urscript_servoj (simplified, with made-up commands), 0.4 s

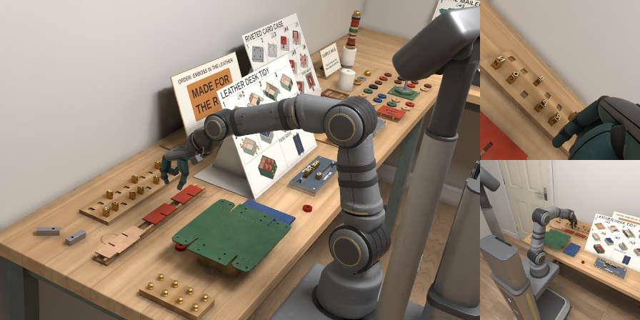R joints 11 10 8 107 1 26 -2, 538 -15 81, 1 1 -100, 100 -4 1, 14, tips 13 21 105, 13 58 105, 6 36 62. Torso joints 404. Base. Camera -196 1185 887, 38 -80 -46, -87 -48 12
servoj([0.1988, 0.1735, 0.1388, 1.8615, 0.0136, 0.4574, -0.0393])
rq_move(211)
set_thumb([0.013, 0.021, 0.105])
set_index([0.013, 0.058, 0.105])
set_middle([0.006, 0.036, 0.062])
set_torso([0.404])
set_base([0.000, 0.000, 0.0000])

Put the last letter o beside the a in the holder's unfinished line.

servoj([-0.0743, 0.4964, 0.0589, 1.4636, -0.2399, 0.5409, 0.3264])
set_thumb([0.013, 0.020, 0.105])
set_base([0.000, 0.000, -0.0002])
